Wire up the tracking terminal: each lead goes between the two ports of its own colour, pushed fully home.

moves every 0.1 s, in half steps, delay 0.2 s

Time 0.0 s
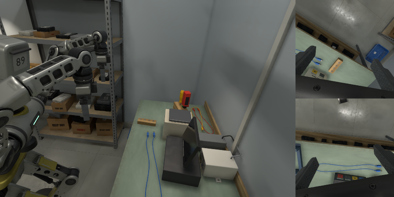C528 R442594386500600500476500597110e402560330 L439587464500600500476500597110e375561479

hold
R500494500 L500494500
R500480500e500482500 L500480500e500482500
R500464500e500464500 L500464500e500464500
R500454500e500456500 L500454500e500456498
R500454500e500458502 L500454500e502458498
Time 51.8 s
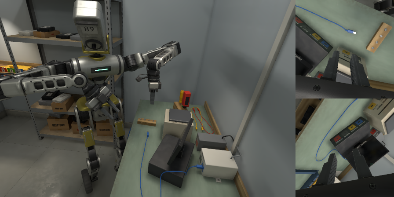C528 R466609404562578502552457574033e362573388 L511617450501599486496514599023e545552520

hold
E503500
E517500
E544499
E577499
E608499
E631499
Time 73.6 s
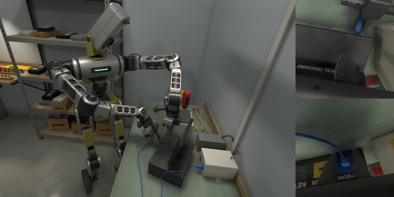C528 R526671426557577471545500589030e433604415 L534644413500600500550500587000e539565481

R498502500
L500502500
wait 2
R491474504 L500472500500496500510
R479444506502500500500 L502442502500492500524
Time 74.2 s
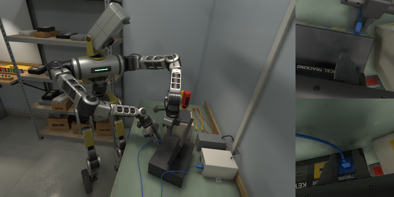C528 R526672426557577471545500589030e433604415 L534644413500600500550500587000e539565481

R461420497511498496500 L519420515500488500500
R442410487521496494500e430456422 L539418533500486500515
R430408477529496494500e407462418 L565438552500484500500
R426412474533494493503e396462427 L584464567500484500514
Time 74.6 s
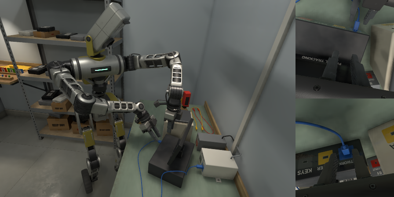C528 R521661426558577474545497589030e429598407 L536634414500600500545500589024e540560484

R423416470535494491500 L594486575500484500500
R419418469535494491500 L594496575502486500514
R412424468535492493500 L595504577502486500500
R406432465537492493500 L594508575500486500516
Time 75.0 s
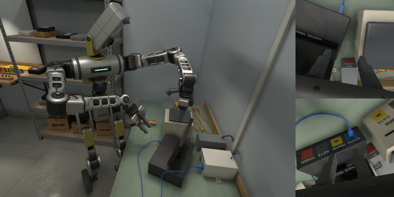C528 R505642421563577494541473587033e406589391 L553624428500600499534501594053e545558499

R401442462537492493500 L590524572500484500500
R401450460535490493500 L579544562502484500506
R407460463533490492500 L548568537502488500500
R416470467529492492500 L517586513500492498500
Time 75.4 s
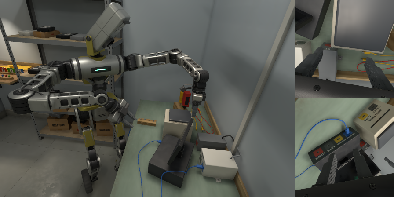C528 R482625412567571521533446578033e371585386 L575628446499600499522501598089e548564512

R436480474522494496500 L500584500
R456486482516496497500 L498572498500498500500
R478494490 L500562498
L500554500e501526494
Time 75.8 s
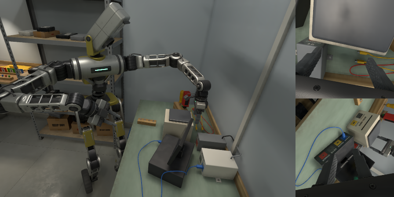C528 R465619406569563537526431568033e355588390 L579645449500600500517500599089e549571511

L500540500e500524500
L500526500
L500512500
hold
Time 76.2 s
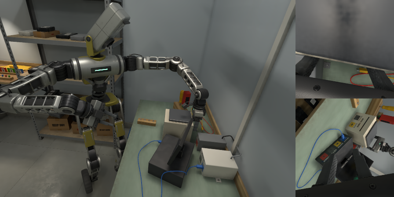C528 R464618405569561539526430566033e354588390 L579655449500600500516500599089e549576510

R500500500
hold
hold
L500500500
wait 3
L494498501
L484498501
L472500503
